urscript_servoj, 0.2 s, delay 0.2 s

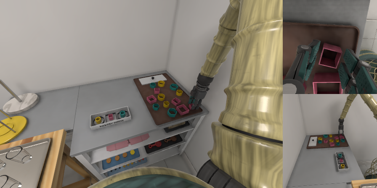R joints 147 23 -38 118 10 -24 56, 486 -617 885, -1 1 -100, -95 32 2, 49. Torso joints 622. Base. Head -24 41. Camera 128 -36 1478, 69 -31 -66, -41 -91 0
servoj([2.5611, 0.4088, -0.6559, 2.0560, 0.1806, -0.4162, 0.9809])
rq_move(144)
set_torso([0.622])
set_base([0.000, 0.000, 0.0000])
set_head([-0.4176, 0.7152])

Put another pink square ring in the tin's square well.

servoj([2.5600, 0.4091, -0.6546, 2.0549, 0.1813, -0.4165, 0.9811])
rq_move(183)
set_base([0.000, 0.000, 0.0001])
